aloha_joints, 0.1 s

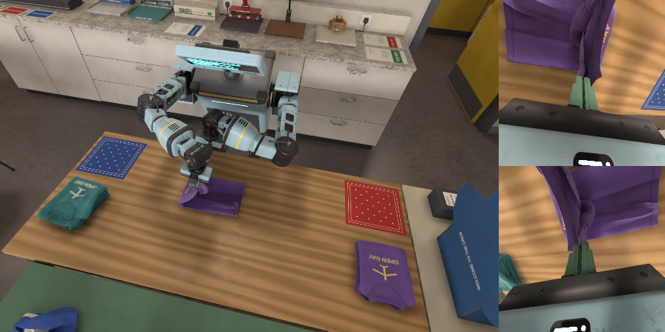R joints 132 7 -104 70 109 -97 -119, 543 -49 964, -14 -18 -97, 1 98 -18, 4. L joints 112 10 -75 113 79 -97 100, 396 -51 965, 14 -17 -98, -1 -98 17, 2. Torso joints 388. Base. Camera 1198 276 1865, -66 -11 -74, -20 98 4
[1.946, 0.174, -1.307, 1.971, 1.382, -1.695, 1.747, 0.02, 2.304, 0.123, -1.808, 1.216, 1.896, -1.688, -2.071, 0.03, 0.388, 0.000, 0.000, 0.000]

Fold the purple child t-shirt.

[1.946, 0.173, -1.307, 1.970, 1.382, -1.695, 1.747, 0.00, 2.304, 0.123, -1.808, 1.217, 1.896, -1.689, -2.072, 0.00, 0.388, 0.000, 0.029, 0.000]
